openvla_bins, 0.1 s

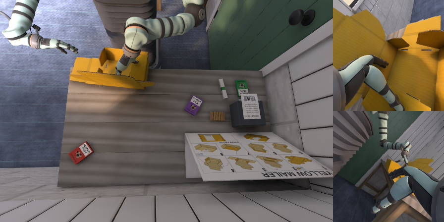R -476 -295 801, 51 22 83, 84 7 -53, 81, tips 13 -10 103, 18 89 104, 4 90 105. L -176 -173 712, -3 18 98, 63 -76 15, 81, tips 5 23 97, 18 -88 105, 4 -90 105. Base. Camera 1500, 7 -20 -98

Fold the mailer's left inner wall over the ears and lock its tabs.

128 128 128 128 128 128 254 128 128 128 128 128 128 128 128 128 128 128 128 128 128 128 251 129 126 129 128 128 128 128 128 128 128 128 128
